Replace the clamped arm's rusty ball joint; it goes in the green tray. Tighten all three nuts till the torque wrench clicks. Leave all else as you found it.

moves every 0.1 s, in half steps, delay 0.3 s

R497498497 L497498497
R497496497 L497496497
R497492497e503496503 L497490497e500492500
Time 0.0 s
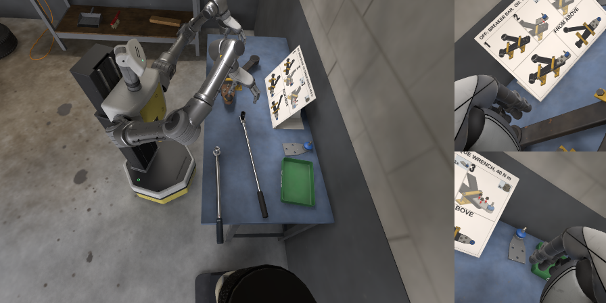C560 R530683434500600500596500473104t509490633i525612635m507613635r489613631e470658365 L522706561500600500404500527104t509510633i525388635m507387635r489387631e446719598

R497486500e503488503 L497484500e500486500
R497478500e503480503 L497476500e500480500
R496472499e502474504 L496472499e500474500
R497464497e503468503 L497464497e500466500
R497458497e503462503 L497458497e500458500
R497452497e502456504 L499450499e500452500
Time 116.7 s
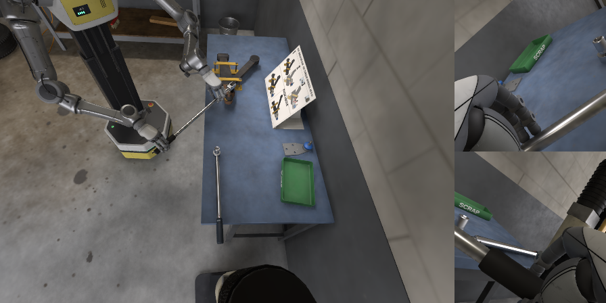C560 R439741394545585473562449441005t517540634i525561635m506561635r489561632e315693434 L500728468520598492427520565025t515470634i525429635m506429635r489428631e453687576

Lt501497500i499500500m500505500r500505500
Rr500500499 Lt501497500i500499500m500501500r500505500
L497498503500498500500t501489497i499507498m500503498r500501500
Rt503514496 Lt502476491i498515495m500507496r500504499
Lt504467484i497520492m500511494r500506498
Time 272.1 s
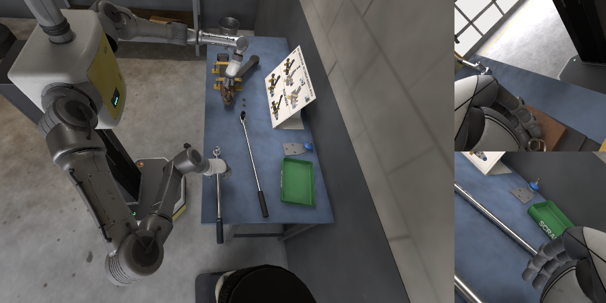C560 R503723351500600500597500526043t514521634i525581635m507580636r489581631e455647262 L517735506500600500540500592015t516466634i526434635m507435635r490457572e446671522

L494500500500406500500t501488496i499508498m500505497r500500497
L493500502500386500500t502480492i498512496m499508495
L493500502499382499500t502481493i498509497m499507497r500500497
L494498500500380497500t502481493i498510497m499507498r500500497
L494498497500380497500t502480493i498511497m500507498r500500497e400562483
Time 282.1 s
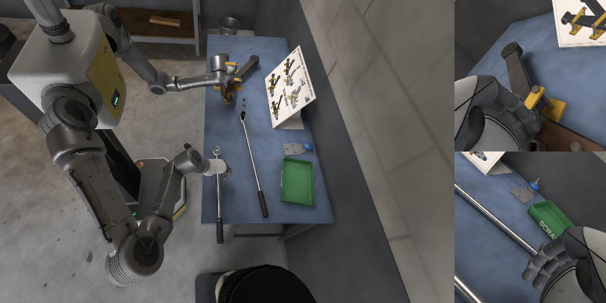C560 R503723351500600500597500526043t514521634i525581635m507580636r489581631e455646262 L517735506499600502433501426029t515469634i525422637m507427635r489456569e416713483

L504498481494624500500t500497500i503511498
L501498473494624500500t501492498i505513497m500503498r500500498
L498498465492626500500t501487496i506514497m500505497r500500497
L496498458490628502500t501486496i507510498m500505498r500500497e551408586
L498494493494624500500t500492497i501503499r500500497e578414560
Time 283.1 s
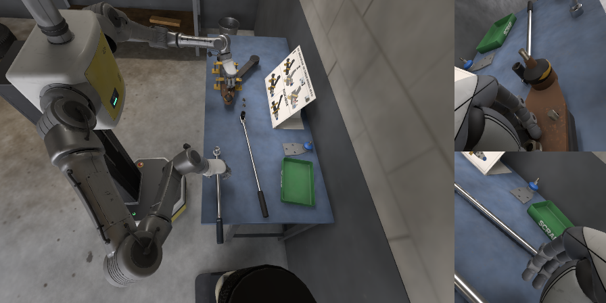C560 R503723351500600500597500526043t514521634i525581635m507580636r489581631e455647262 L516736506500600501469499595013t517462632i525433634m506434633r489456566e425679528

L497494497499574501500t499504501i501499501r500501506
Lr500501506
L496498502501506501500
hold
Lt500498500i500502500m500501500r500500501
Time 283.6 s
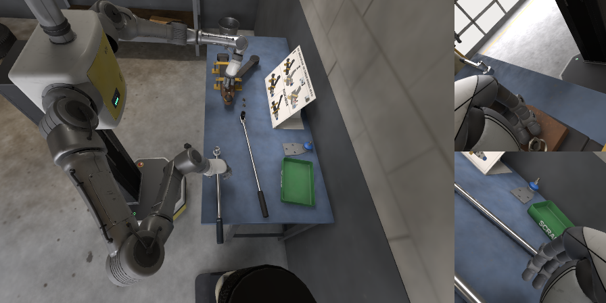C560 R504723351500600500597500526043t514521634i525581635m507580636r489581631e455647262 L517735505500600499541500591024t515469634i526429635m507430635r489457570e446671522

Lt501494500i500506500m500504500
L499500499500498500500
Lt500498500i500506500m500504500
L496500499500496500500t500500499i500505499m500504500
L496500499500488500500t501486496i499506498m500504498r500500499
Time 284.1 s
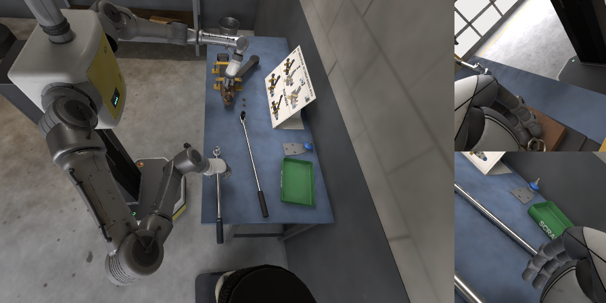C560 R503723351500600500597500526043t514521634i525581635m507580636r489581631e455647262 L517735506500600500541500591018t516467635i526433636m507433635r489457571e446671522

L497500500500474500500t503474491i498511496m499508496r500500497
L499500501500440500500t504468488i497513495m499511494
L497498500500406500500t503471488m499510495r500500497
L496498499500386497500t502477491i497512495m500507497r500500497
L496498499500382497500t502480493i497511496r500500497
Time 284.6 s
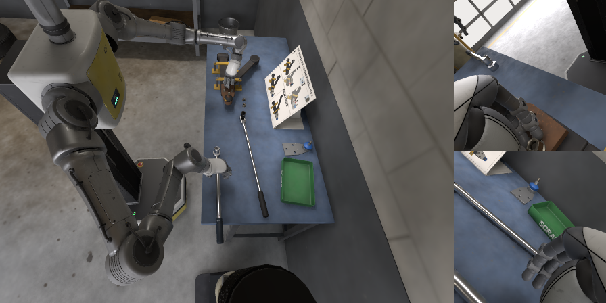C560 R503723351500600500597500526043t514521634i525581635m507580636r489581631e455647262 L517735506499600500520500598010t516463634i526436635m506438633r489457569e441673524

L496498499500382497500t501481493m500506498r500500497e392554500
L497500497499382499500t501481493r500499497
L496500496499380499500t501482494i498510497m500504499r500499497e421576456
L493500490499380499500t502482494i498510497m501500500r500499497
L490500485499380499500t501486496i498508498m501496502r500499497e466598396
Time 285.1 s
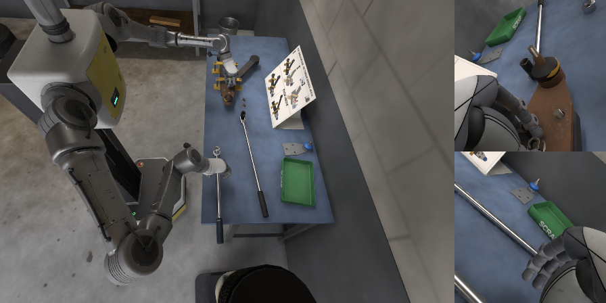C560 R503723351500600500597500526043t514521634i525581635m507580636r489581631e455646262 L517735507499600501428499569010t516464634i526434636m506441632r489456565e414685528

L491500478499380499500t501490497i499506498m500495502e495598371
L492502471497380500500t501490497i499507498m500498501r500499498
L496500463496378499500t501492497r500498499
L503500459496378499500t500493498m500502500
L506500473500378500500t500495499
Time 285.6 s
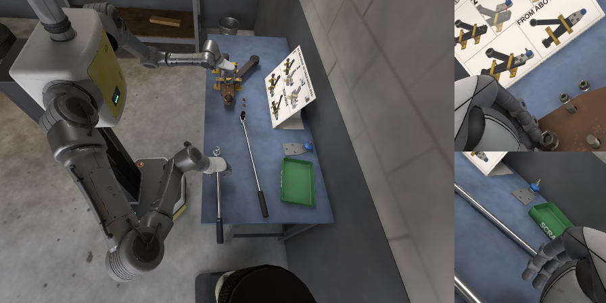C560 R503722353500600500597500526043t514521634i525581635m507580636r489581631e455646262 L516735511499600502404500473003t517459633i525440634m506439634r489455561e407706505

L511500474500382500500t500493498i499505498e598502387
L515500478499382499500t500493498i500505499e609484402
L518500481500382500500t500495498i500504499m500499500e616468414
L522500485500382500500t500496499i500502500
L525500491501382501500t500497499m500498500r500501501
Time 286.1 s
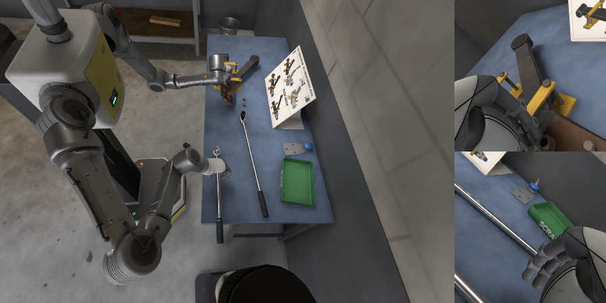C560 R503722352500600500597500526043t514521634i525581635m507580636r489581631e456647263 L514735507500600499477500403003t517459633i525439635m506441634r489453560e425712475

L518500498501390501500m500498501r500501502e624426421
L506500497500428503500t501494498e583444435
Li500505499r500501502
Lt500495499i499507498m500505498
Lt500493498i498508497m500508496
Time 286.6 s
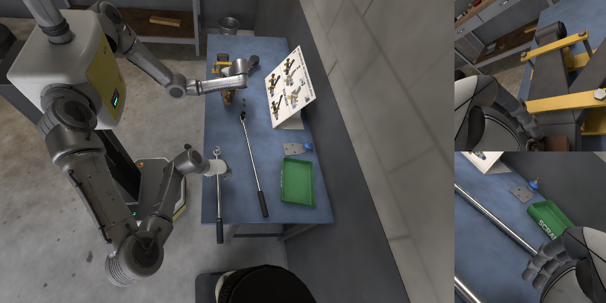C560 R504723351500600500597500526043t514521634i525581635m507580636r489581631e455647262 L518735505501600500563499423011t517462634i526434637m506435635r489454562e452698457

Lt501494498i498505498m500506497r500499499
Lt500497499i499501500m500501500r500500499
L497500497500504500500t500499500i500499501m500498501
L497500497500512500500t500501500i500499500m500497501
L497500500500526500500i500499500r500500501
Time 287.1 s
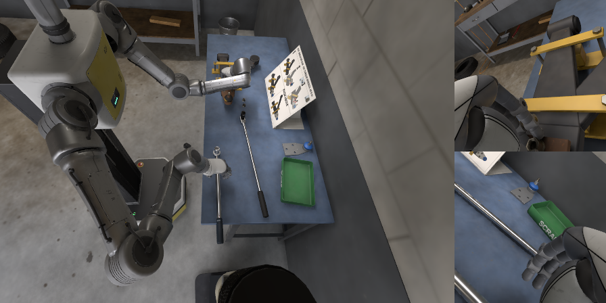C560 R503723351500600500597500526043t514521634i525581635m507580636r489581631e455646262 L517735505500600500565500424011t516463634i527435636m507437635r489454562e452698456

L497500503499560501500t500501500i500499500m500498500
L497500503499594501500t500503500i500497500m500496500e417552529
L496500502500614500500t499505500i500493499m500494500r500501503
L496500502499620499500i499494498m500493500r500501505e393552561
L496500504500620497500r500501506e391538604
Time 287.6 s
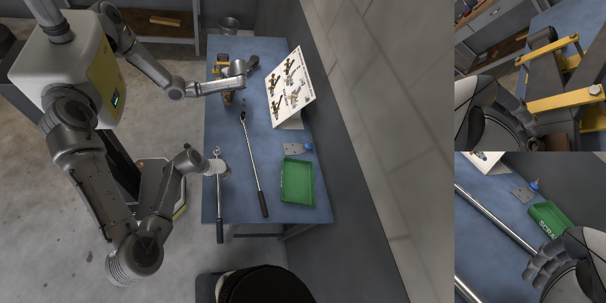C560 R503723351500600500597500526043t514521634i525581635m507580636r489581631e455646262 L517735505499600500530500405015t516464634i527432637m507433635r489455563e442705459

L496500504499618499500i499501500r500501505e395518632
L496500502499620499500i500503500m500501500r500501504
L496500499496620499500i500506500m500503500e420484623
L498500496496620499500i500511499
L501498490496622499500t500499500i502508498m501500500
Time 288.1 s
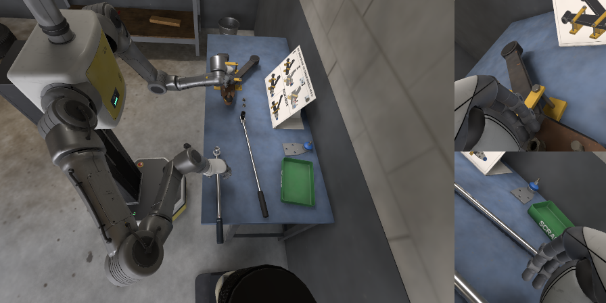C560 R503723351500600500597500526043t514521634i525581635m507580636r489581631e455646262 L517735506499600501433500426029t515469634i525421636m507426635r489456570e416712484

L502498483496624499500t500494499i503511498m500502499r500500499
L502498474493624499500t501489497i505513497m500504498r500500497
L499498466492626500500t501484495i506516497m500507497e524406608
L497498459490628502500t501484494i507513497m501506497r500500497e552410582
L500492489494624500500t500489496i501504499m500504499r500500497e580414558
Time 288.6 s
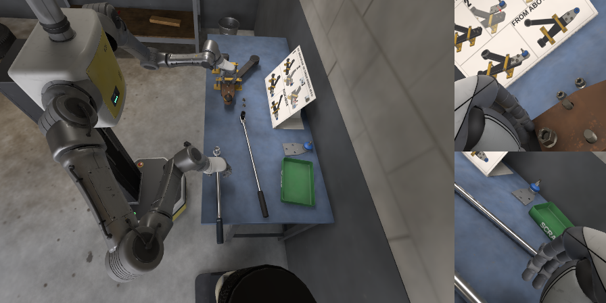C560 R503723353500600500597500526043t514521634i525581635m507580636r489581631e456646263 L517735511499600504401499517020t516464633i517423635m505432634r489457570e407698517

L504494498494622500500t500494499i501498501m500498502r500500497e603428528
L506496503494620500500t500499500i501494502m500495503r500500497
L506496500496620502500i501494502r500499497
L503494494499620501500t499502501
L500492494499612501500t499507501i501500501m501498501r500501506e618450460
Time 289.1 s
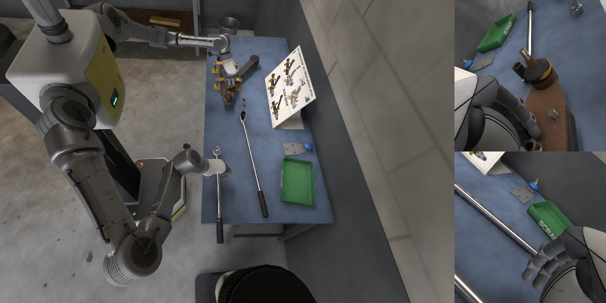C560 R503723351500600500597500526043t514521634i525581635m507580636r489581631e455647262 L517736506500600501469499595014t517462633i525431634m506433634r489457565e425679528

L498492496500574503500t499507501r500501506
L497494500500530503500r500501506
Lt499503500i500501500r500499503
hold
Lt500499500
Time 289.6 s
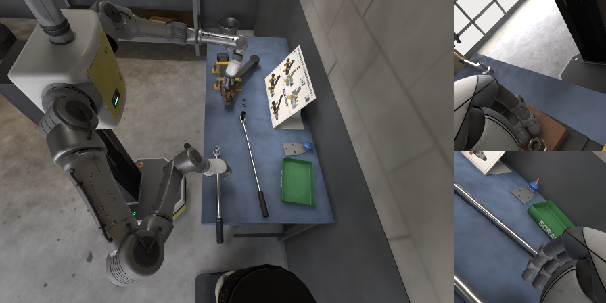C560 R504723351500600500597500526043t514521634i525581635m507580636r489581631e455647262 L517735505500600500541500591025t515470634i526429636m507429636r489457569e446670522

hold
Lt501496500i500504500m500504500
L499498499500498500500t501495500i500505500m500506500
Lt501495500i500505500
L497500500500498500500t501495500i500505500m500505500
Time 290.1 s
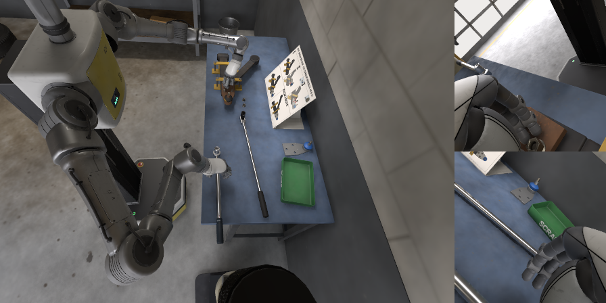C560 R503723351500600500597500526043t514521634i525581635m507580636r489581631e455647262 L517735506500600500541500591023t515470634i526430636m507430636r489456571e446670522

L497500500501492499500t500494498i499503499m499503498
L496500499500484500500t501485495i499507497m499506496r500500497
L496500499500458500500t502477491i498510495m499509494
L497500500500420500500t502477491i498510496m500509496r500500497
L496498499500394500500t503473490i498511496m500510496r500500497
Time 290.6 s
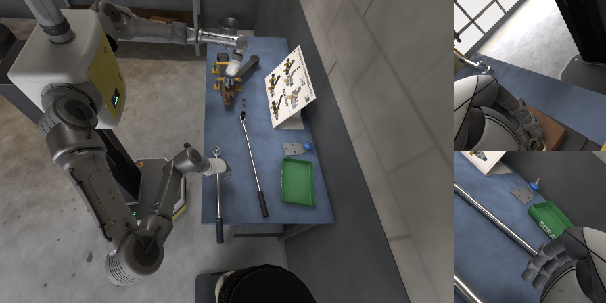C560 R503723351500600500597500526043t514521634i525581635m507580636r489581631e455647262 L517735506500600500536500593013t516466634i525436635m507437634r489456571e445671523

L494496500499384499500t502474489i497513495m499511495r500500497
L494498500500382497500t502474489r500500497
L494498497500380497500t502475490r500499497
L496498496500380497500t502477490i498513495m500509495r500499497e409564477
L493500493497382497500t502477491i498512496m500505498r500499497
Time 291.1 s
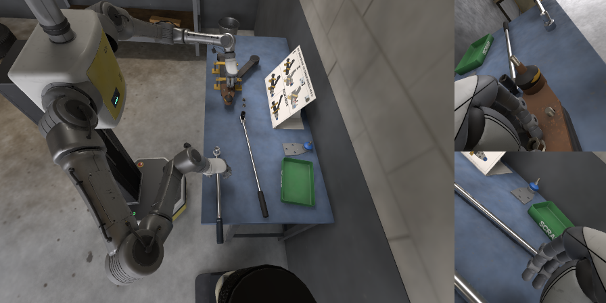C560 R503723351500600500597500526043t514521634i525581635m507580636r489581631e455646262 L517735506499600501452499588009t516463633i525436635m506439634r489456566e422679531

L490500488497382497500t502479492i498512496m500498501r500499497e451598412
L489500479499380499500t502479493i498513497m500499502e478604383
L491500472497378500500t501486496i499509498m501498502r500499498e509600365
L493500466496378499500t501488497r500499499e535584360
L499500460496378499500t500492498m500498502e558564360
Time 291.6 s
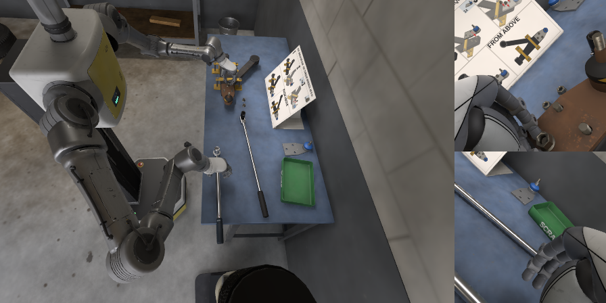C560 R503723353500600500597500526043t514521634i525581635m507580636r489581631e455646262 L517735510500600502400500504002t517460633i525438634m506446630r489454561e406698517

L506498467497378500500t499499500i501501501e581540367
L509500473499382501500t498508502i501500501m500496503e595518378
L513500474500384500500t498508502i501499501r500501504e606500388
L516500477500382500500r500502506e613482400
L516500483501382501500r500502507e618466413
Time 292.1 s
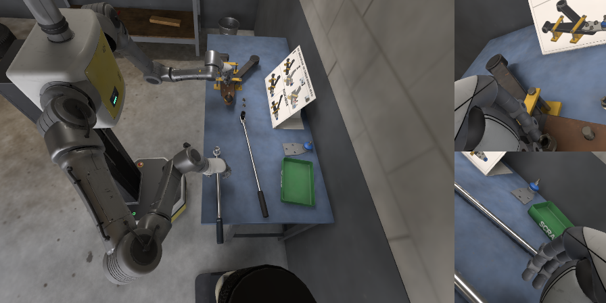C560 R503723352500600500597500526043t514521634i525581635m507580636r489581631e455646262 L514734508500600499448500415000t518456633i525440635m506443634r489454560e418711486

L508500494502380504500r500501506e618452421
L501498499501380501500r500501504e626434401
L498500496501406501500e605434409
L498502490500454503500
Lr500500501
